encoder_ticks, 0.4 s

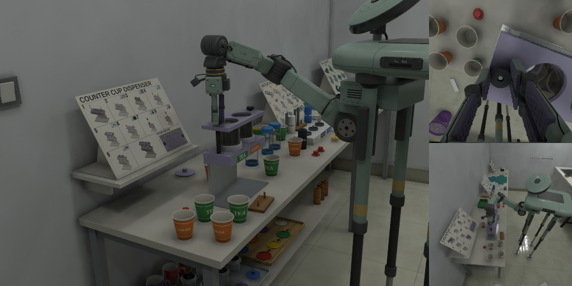R joints -6 120 -74 84 -61 106 64, 510 409 327, 1 1 -100, 56 -83 0, 27. Torso joints 607. Base. Camera -552 1386 682, 71 -64 -29, -68 -73 -4
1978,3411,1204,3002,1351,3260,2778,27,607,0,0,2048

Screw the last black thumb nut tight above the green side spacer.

1983,3416,1199,3002,1364,3261,3350,10,607,0,0,2048
